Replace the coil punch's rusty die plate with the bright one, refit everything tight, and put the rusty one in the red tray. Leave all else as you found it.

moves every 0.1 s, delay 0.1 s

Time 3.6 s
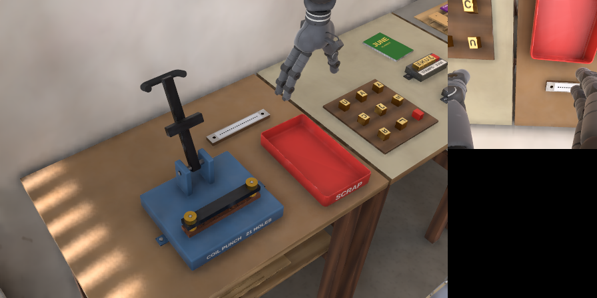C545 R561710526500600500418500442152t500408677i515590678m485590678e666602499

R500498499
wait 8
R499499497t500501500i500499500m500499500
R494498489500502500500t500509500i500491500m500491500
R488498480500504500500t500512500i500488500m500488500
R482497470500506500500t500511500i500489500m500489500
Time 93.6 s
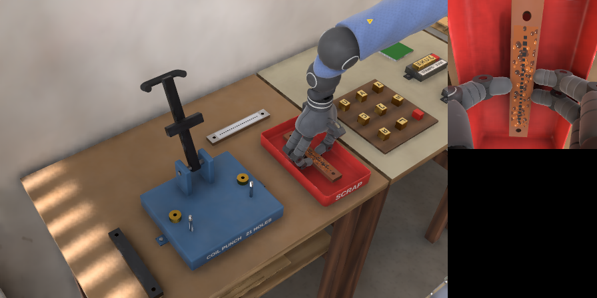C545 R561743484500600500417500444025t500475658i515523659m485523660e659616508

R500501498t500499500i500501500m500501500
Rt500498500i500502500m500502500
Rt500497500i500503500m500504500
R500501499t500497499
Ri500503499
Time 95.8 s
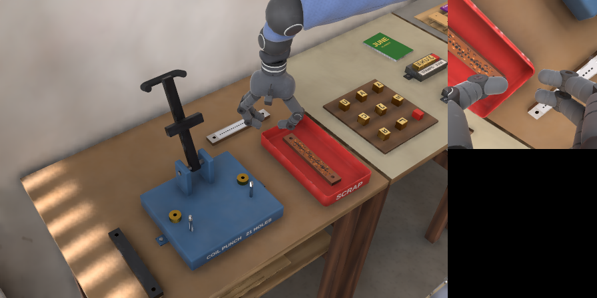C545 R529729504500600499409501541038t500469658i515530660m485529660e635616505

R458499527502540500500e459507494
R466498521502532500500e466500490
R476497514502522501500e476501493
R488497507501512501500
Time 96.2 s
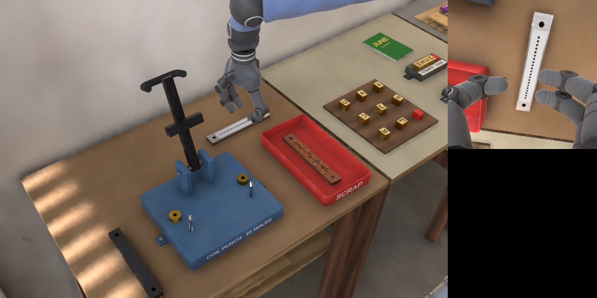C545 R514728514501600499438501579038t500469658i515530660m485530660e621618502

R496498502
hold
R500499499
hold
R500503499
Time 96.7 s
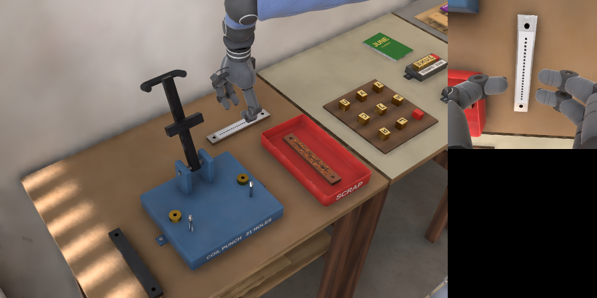C545 R513728515500600499441500581038t500469658i515530660m485530660e620618502

R500508499
R499517499
R498525500
R499527500501500500500
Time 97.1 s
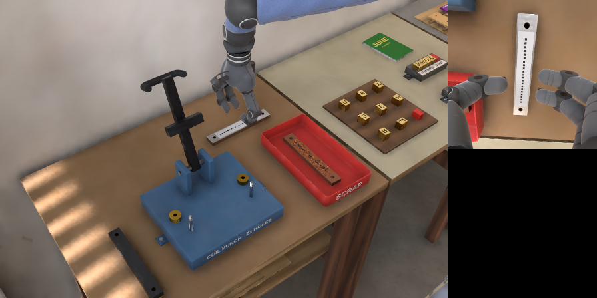C545 R513734515500600499441500581038t500469658i515530660m485530660e619623504

R500525499t500502500i500498500m500499500e495515506
R500519498t500505500i500495500m500495500e496511504
R500515498i500495500
R500508499i500495500m500495500
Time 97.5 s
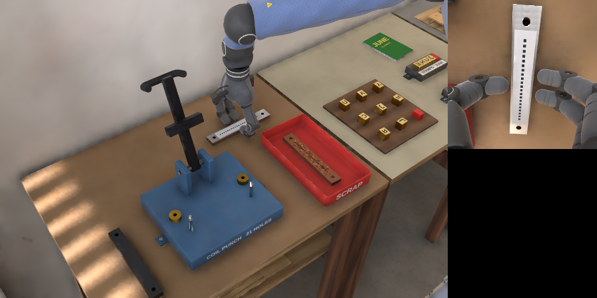C545 R513744515500600500441500581033t500472658i515527660m485528660e618627506

Rt500499501i500495501m500496501
Rt500497501i500501501m500496501
Rt500503498i500497499m500497499
Rt500511494i500492496m500492496
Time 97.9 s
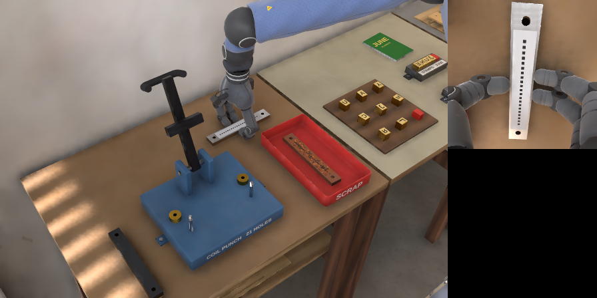C545 R512745515500600500441499581030t500472658i515524659m485524659e618627506

Rt500519490i500486493m500487493
Rt500518491i500485494m500486494
R501498498t500518491i500484494m500485494
R500494498t500518492
R500489498
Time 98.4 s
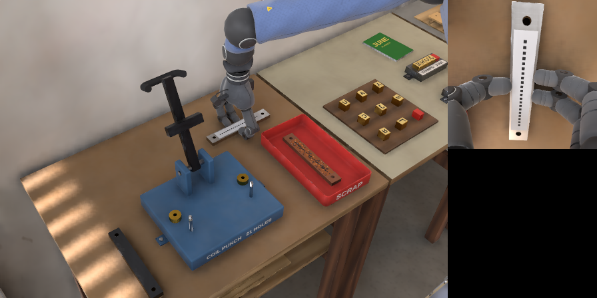C545 R513745515500600500441500581026t500475657i515523658m485523658e618627506

R500484498
R500476492500493500500
R501466483500484500500e501478489
R503460470500471500500e503469484
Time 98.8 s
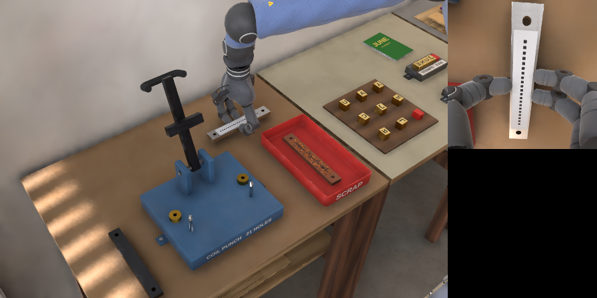C545 R513739513500600500435500576026t500475658i515523659m485523659e620622504

R505459458500459500500e505464481
R508462450500452500500e507463480
R510466446500449500500e508465480
R511470444500446500500e507467479
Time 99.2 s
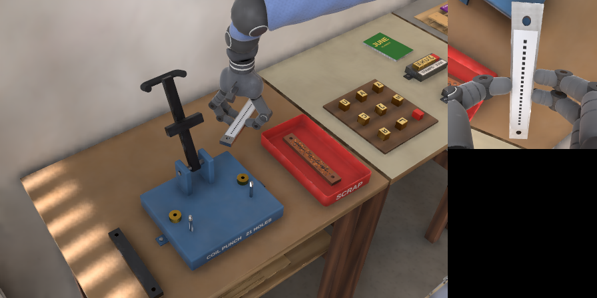C545 R516723495499600501403499525026t500475658i515523659m485523659e624605495

R511473444499445500500e506468477
R509475444499445499500e503470476
R506478445499444499500e500472476
R502481446499443500500e496474475
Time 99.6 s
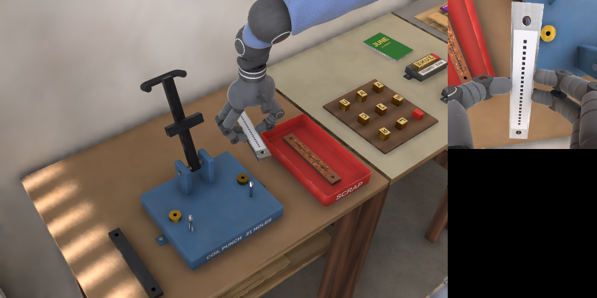C545 R521713472500600501416500447026t500475658i515523659m485523659e626591484

R499485448499444500500e493477475
R494492449500444500500e486482475
R489499451500444500500e480486476
R485509453499445500500e473491477
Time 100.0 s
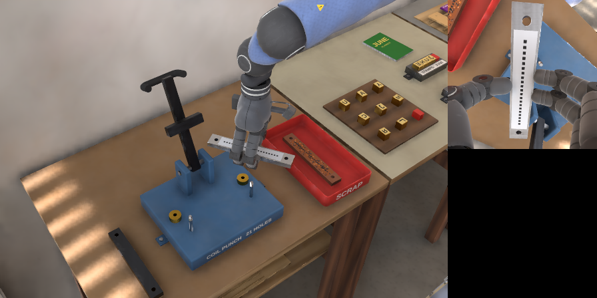C545 R520709450500600501484501401026t500475658i515523659m485523659e620582473

R482517455499448500500e469495478
R484519462499457501500e471500483
R488514473499470501500e479502489
R494507485499483501500
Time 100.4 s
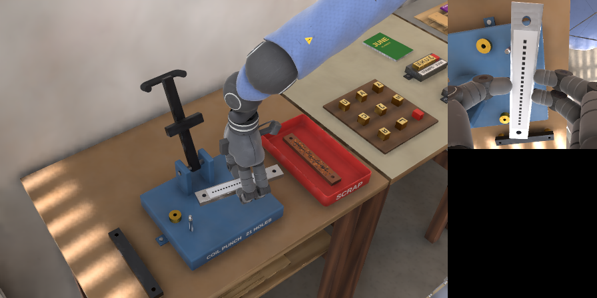C545 R513717433500600501551500414026t500475658i515523659m485523659e609580464

R498501494
hold
hold
R493499502
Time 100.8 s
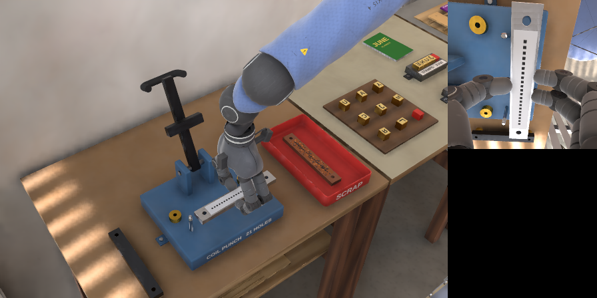C545 R513718431500600500559500419026t500475658i515523659m485523659e608581464

R486501506499501501500
R481503508
R482504508499500501500
R489505504
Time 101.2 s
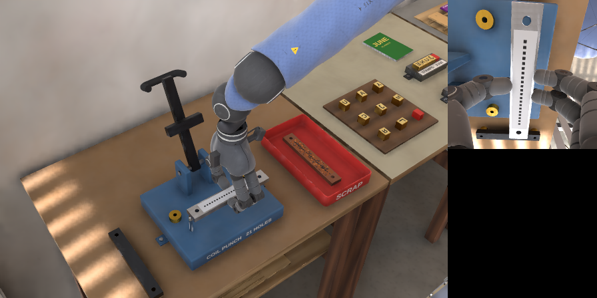C545 R506720434499600499558499419026t500475658i515523659m485523659e603584465

R496506500
R500507498
R500508499e495504502
R500510499m500484492e494505502
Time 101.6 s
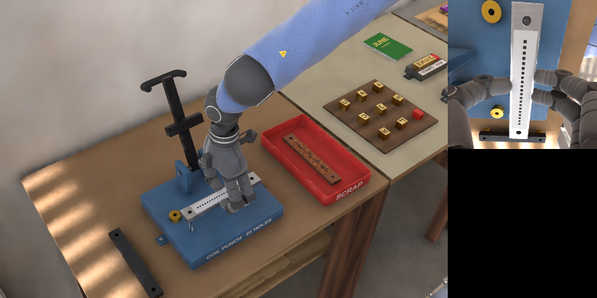C545 R505723435499600498559499419026t500475658i515523659m485523659e602586466

R500512499e494507504
R500508499
hold
hold
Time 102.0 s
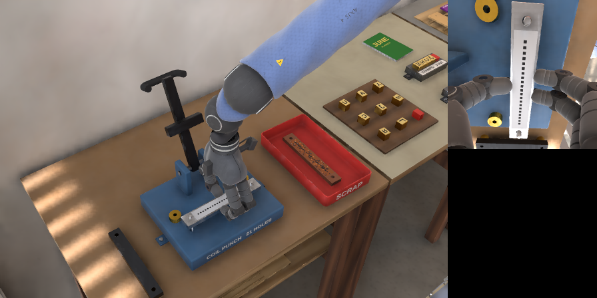C545 R505728435499600498559499419026t500475658i515523659m485523659e599588467

hold
R500507499
R500516499
R500517499
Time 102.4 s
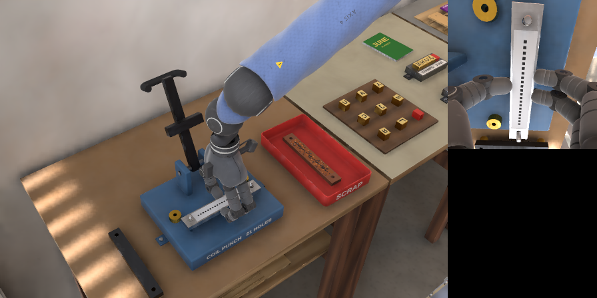C545 R505732435499600498559499419026t500475658i515523660m485523659e598590468

R500512499t500514494i500487495m500488495
R500507499t500505498i500495498m500495498
R500503499t500499500i500501500m500500499
Rt500498500i500502501m500502500
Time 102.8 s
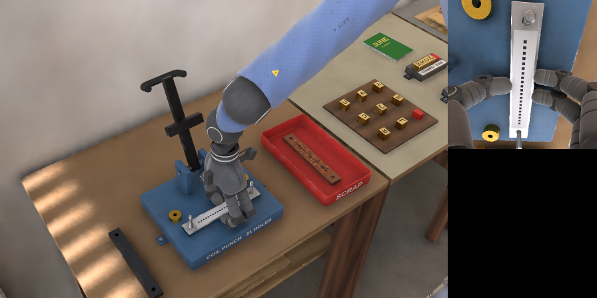C545 R505736435499600498559500419027t500474658i515524659m485524660e596592469

Rt500497500i500503501m500503500
Rt500496500i500504501m500504500
Rt500496500i500505501
Ri500505501m500503500
R500500498t500497501i500505502m500503500
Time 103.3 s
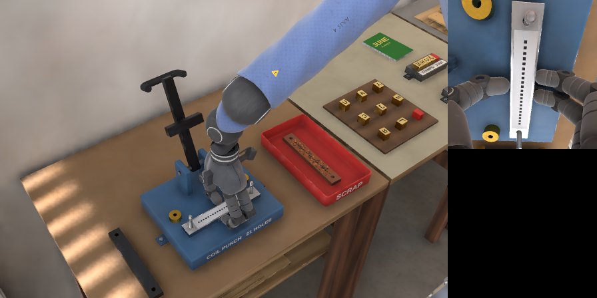C545 R504736435499600498559499419034t500471657i515526658m485527659e596592469

R500494498t500497501
R500487498501500500500i500504502e504492494
R500478498t500500501m500500501e507487491
R501472498501500499500i500499500
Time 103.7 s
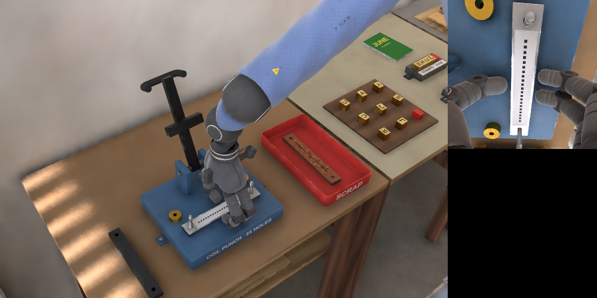C545 R504732435499600499559500419040t500468658i515530660m485530659e598589467

R500470499
R498471498501502499500i500499500m500500501
R489476493501509499500t500504499i500498499m500498499
R479481485500518499500t500501500i500499500m500499500e486500489
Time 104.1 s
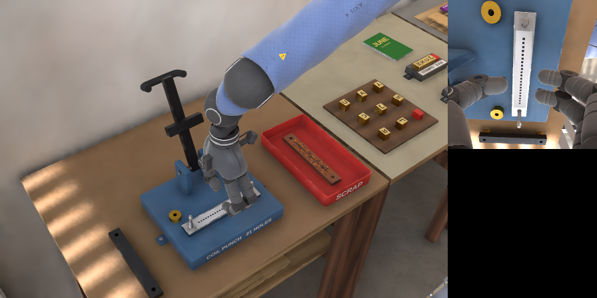C545 R504720434499600500556501417038t500469658i515530660m485529660e601584463

R466490476500529499500t500504499i500496499m500496499e471510488
R456496471500539500500t500507498i500493498m500494498e460519488
R452502467500543500500t500499500i500500501m500500501e453525488
R452503466500544500500t500498501i500502501m500502501e452528486
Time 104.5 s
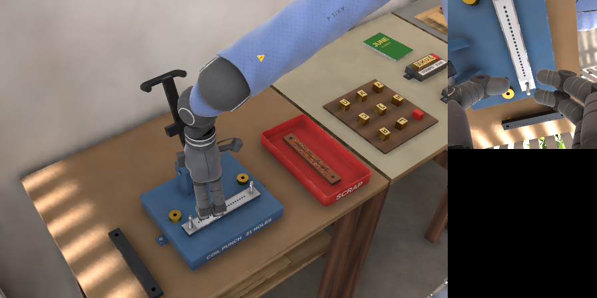C545 R488717424500600500512500401028t500474657i515525659m485525659e585590457

R453506466500544500500e452531484
R454510467501544500500e453533482
R457513468501543500500e456533481
R461514470500539501500e460533482
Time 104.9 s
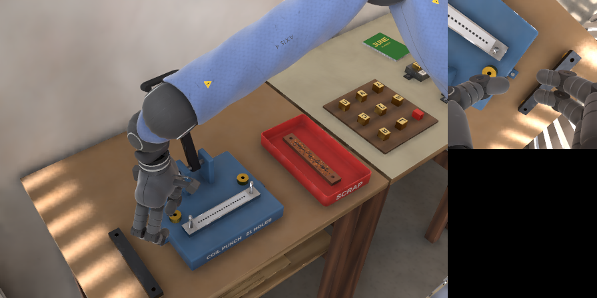C545 R469720410501600500449500414035t500471658i515528660m485528660e565603448

R471511477500530501500
R482507485501520501500
R492503493501510501500
R498500498500503501500
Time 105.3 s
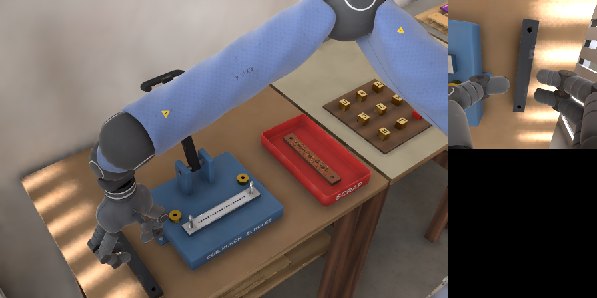C545 R457725401501600500420501441035t500471658i515528660m485528660e556611443

R501498500
hold
hold
hold
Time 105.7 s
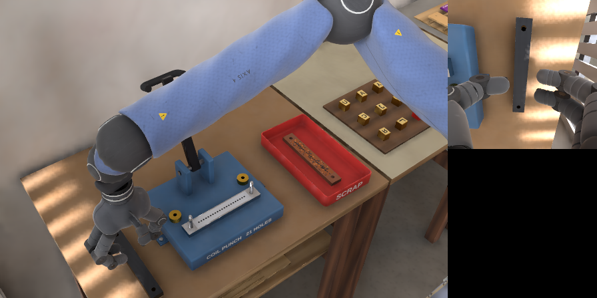C545 R457725401500600500419500441035t500471658i515528660m485528660e557611444

hold
R502499500
hold
hold
hold
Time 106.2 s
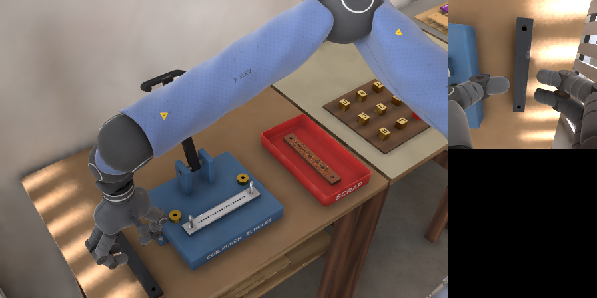C545 R457725401500600500419500441035t500471658i515528660m485528660e557611444

R501505499
R502512499
R503521499
R503527499
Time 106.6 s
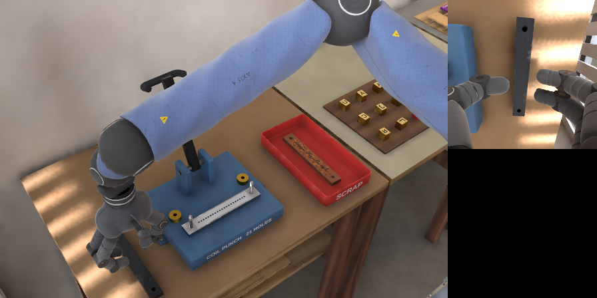C545 R458730401500600500419500441035t500471658i515528660m485528660e555614446

R502528499e493516505
R501524499t500505500i500496500m500496500e494513503
R501518499t500506500i500495500m500495500
R501513499i500495500m500495500
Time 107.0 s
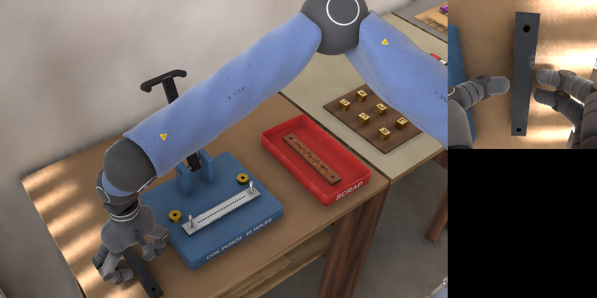C545 R458741401500600500419500441029t500474658i515526660m485525660e553620447

R501506500t500503500i500495500m500495500
R501501500t500497500i500499500m500499500
Rt500505497i500494497m500495497
Rt500513493i500488494m500489494
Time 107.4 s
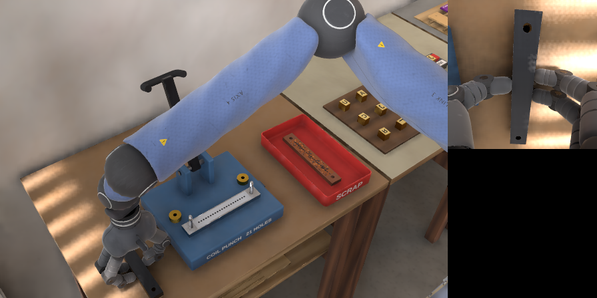C545 R458743401500600500419500441026t500475658i515523660m485523660e552621448

Rt500519490i500484492m500484492
hold
Rt500518490i500484492m500484493
hold
Ri500484493
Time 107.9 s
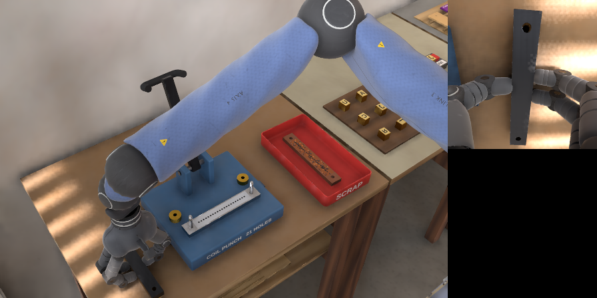C545 R458743401500600500419500441021t500477657i515521659m485521659e553621448

R500497499
hold
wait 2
R501493500
R501490500
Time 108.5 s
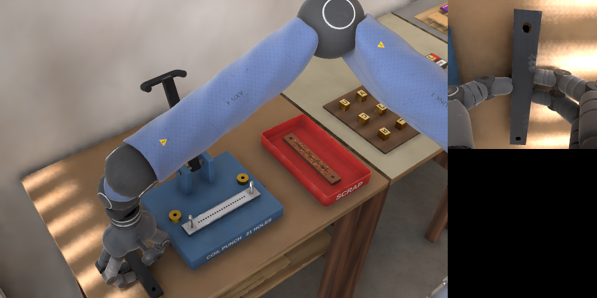C545 R458743401500600500419500441022t500477658i515521660m485521659e553621448

R501488500
R502487500
R507477502500495500500
R514468506500489500500
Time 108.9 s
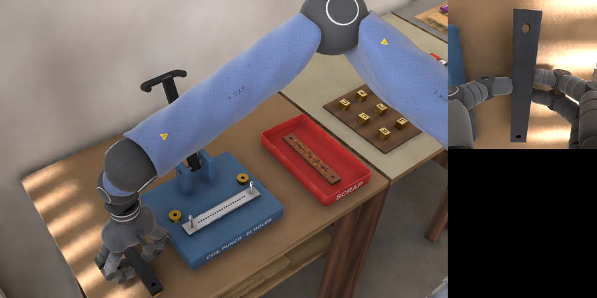C545 R459737402500600500421500439022t500477658i515521660m485521660e555618448

R524460512500481501500e527466507
R534458517500473501500e536460511
R541460521500468500500e542460513
R543465523500465500500e544463513
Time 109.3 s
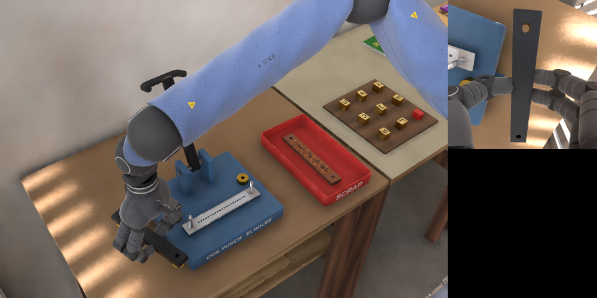C545 R472722408499600500448500415022t500477658i515521660m485521660e570602453

R545470524500463500500e547465514
R548475525500461500500e548467514
R550483526500459499500e548472514
R551491527500458499500e547477513
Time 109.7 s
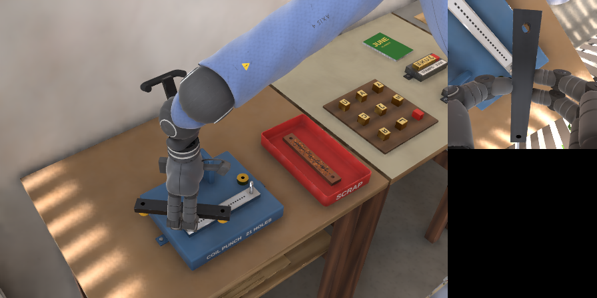C545 R492712419499600500503500400022t500477658i515521660m485521660e591587459

R548500526500460500500e543483513
R543506523500464500500e537488513
R533508517500473500500e525493510
R521506510500483500500e515497506
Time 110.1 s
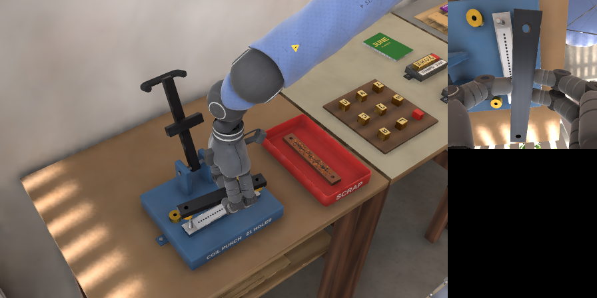C545 R510715430499600500552500415022t500477658i515521660m485521660e607582464

R509502503500491499500
R503499500
hold
hold
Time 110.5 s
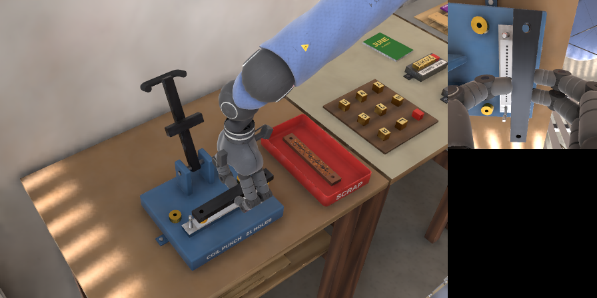C545 R513716431500600500559500419022t500477658i515521660m485521660e608581465

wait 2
R499498499
hold
R499498498500500501500
hold
